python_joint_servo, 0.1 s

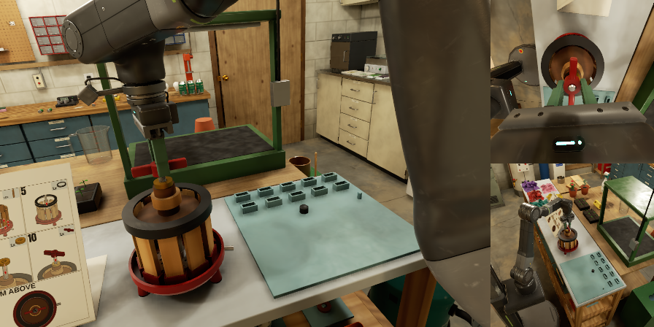R joints -40 33 68 0 78 -61, 514 295 256, 0 0 -100, 98 19 0, 31. Torso joints 514. Base. Camera -14 273 471, 88 -24 -41, -29 -96 -7
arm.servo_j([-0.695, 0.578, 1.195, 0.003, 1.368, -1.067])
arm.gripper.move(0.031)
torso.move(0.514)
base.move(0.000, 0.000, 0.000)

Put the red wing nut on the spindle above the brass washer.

arm.servo_j([-0.695, 0.582, 1.206, 0.003, 1.352, -1.067])
arm.gripper.move(0.000)
